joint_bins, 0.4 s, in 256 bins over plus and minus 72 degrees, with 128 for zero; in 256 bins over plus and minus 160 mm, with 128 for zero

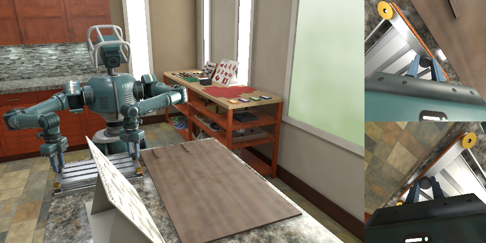R joints 77 55 -71 97 -96 99 165, 478 -299 979, 0 0 -100, -82 57 0, 28. L joints 94 15 -94 83 -86 87 -162, 486 22 979, 0 0 -100, 76 64 0, 28. Torso joints 404. Base. Camera 1627 -128 1524, -89 31 -33, 33 94 -3

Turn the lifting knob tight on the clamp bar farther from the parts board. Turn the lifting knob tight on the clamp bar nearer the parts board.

128 128 128 128 128 128 128 94 128 128 128 128 128 128 128 94 128 128 128 128
